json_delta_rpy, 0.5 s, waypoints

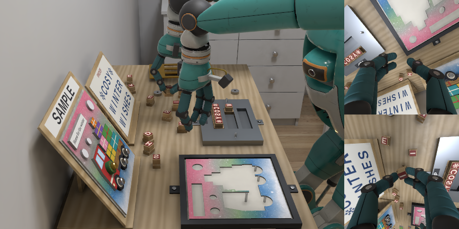R 578 -7 942, 18 1 -98, -97 19 -17, 12, tips 0 -15 145, 12 16 147, -12 13 145. L 561 208 955, 1 -1 -100, 73 68 0, 21, tips 0 20 146, 12 -18 147, -12 -18 146. Base. Camera 759 965 1408, -17 -86 -49, -98 20 -1

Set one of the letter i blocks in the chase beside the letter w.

{"right": {"position": {"x": -131.1, "y": 49.4, "z": -1.3}, "rotation": {"roll": 1.3, "pitch": -6.5, "yaw": -16.0}, "grip": 0.09, "thumb": {"thumb_x": 0.0, "thumb_y": 1.0, "thumb_z": 0.1}, "index": {"index_x": 0.0, "index_y": -2.9, "index_z": -0.6}, "middle": {"middle_x": 0.0, "middle_y": 2.1, "middle_z": 1.3}}, "left": {"position": {"x": -0.2, "y": 0.1, "z": -1.0}, "rotation": {"roll": 0.0, "pitch": 0.1, "yaw": 0.0}, "thumb": {"thumb_x": 0.0, "thumb_y": -0.3, "thumb_z": -0.1}, "index": {"index_x": 0.0, "index_y": -0.1, "index_z": 0.0}, "middle": {"middle_x": 0.0, "middle_y": -0.1, "middle_z": 0.0}}, "base": {"forward": -0.1, "left": 0.0, "turn_left": 0.0}}
